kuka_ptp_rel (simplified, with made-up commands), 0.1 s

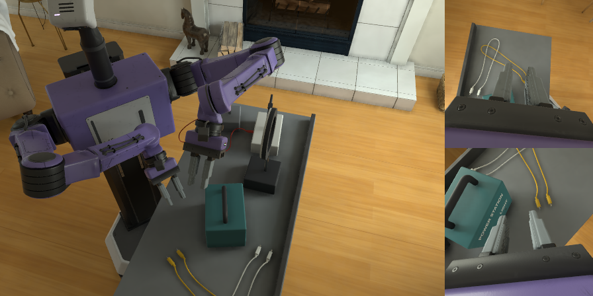R joints 113 3 72 129 29 103 94, 357 50 180, 66 5 -75, 7 -100 0, 36. L joints 125 54 83 116 88 71 -4, 492 79 407, 43 -50 -75, -76 -65 0, 24. Torso joints 743. Base. Camera 989 -119 1140, -58 31 -75, 50 86 -2

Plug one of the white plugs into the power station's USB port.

R: PTP_REL {A1 0.01, A2 0.05, A3 -0.01, A4 0.06, A5 -0.02, A6 0.00, A7 0.02}
L: PTP_REL {A1 0.07, A2 0.19, A3 0.01, A4 0.15, A5 0.02, A6 0.09, A7 -0.06}
SET_base({forward 3.4, left 0.0, turn_left -1.05})
